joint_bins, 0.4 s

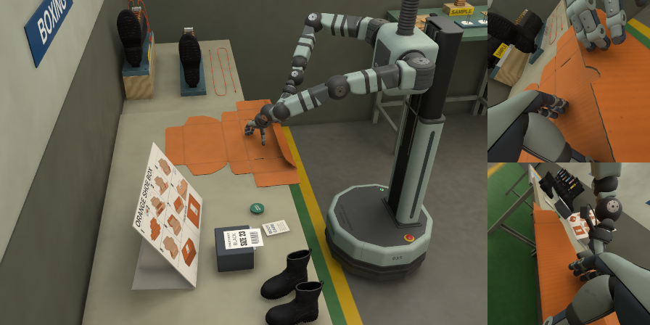R joints 94 38 51 104 -3 10 -90, 516 -42 826, 20 27 -94, 55 76 34, 81, tips 13 -10 103, 18 89 104, 3 90 105, -12 90 102. L joints 87 -5 -9 27 -46 -26 -25, 642 39 793, 3 -1 -100, -42 91 -2, 81, tips 14 7 103, 18 -90 104, 4 -89 105, -11 -90 102. Torso joints 699. Base. Camera 885 1722 1890, -9 -81 -58, -99 12 -1

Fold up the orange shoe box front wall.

99 173 115 164 64 123 64 255 128 128 128 128 128 128 128 128 128 129 127 128 128 128 128 128 128 128 128 216 127 128 128 128 128 128 128 128 128 128 128 128 128 128 128 128
